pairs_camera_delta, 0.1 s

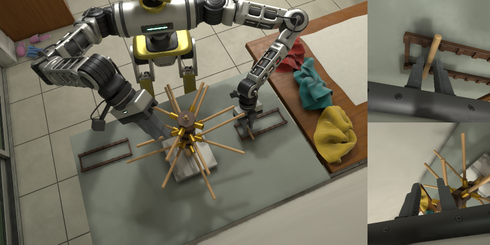R -60 29 614, 61 66 45, -69 15 71, 30. L 278 18 1055, 18 70 69, 93 -36 12, 19. Base. Camera 1005, -4 -42 -91

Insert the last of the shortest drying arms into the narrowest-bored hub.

R: position x=+0 y=+0 z=+0 rotation rx=+0.1 ry=-0.1 rz=-0.1 | L: position x=+2 y=+7 z=+6 rotation rx=-0.1 ry=+0.0 rz=+0.0
